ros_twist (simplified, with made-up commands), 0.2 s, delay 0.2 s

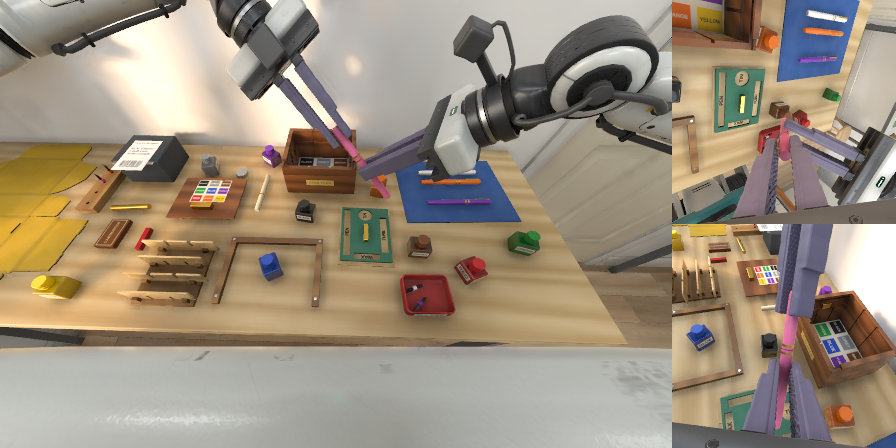R 441 -59 182, 30 64 -71, 91 -42 0, 12. L 466 -5 231, -30 -64 -71, 28 -77 58, 15. Base. Head 0 56. Camera 141 0 453, 56 0 -83, 0 -100 0

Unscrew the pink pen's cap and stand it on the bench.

right_twist: {linear: {x: 0.000, y: 0.000, z: 0.000}, angular: {x: 0.00, y: 0.00, z: 0.00}}
right_gripper: {position: 0.000}
left_twist: {linear: {x: 0.003, y: 0.001, z: 0.001}, angular: {x: 0.58, y: 1.33, z: 1.48}}
left_gripper: {position: 0.000}
cmd_vel: {linear: {x: 0.000, y: 0.000}, angular: {z: 0.00}}
head: {pan: 0.00, tilt: 0.00}
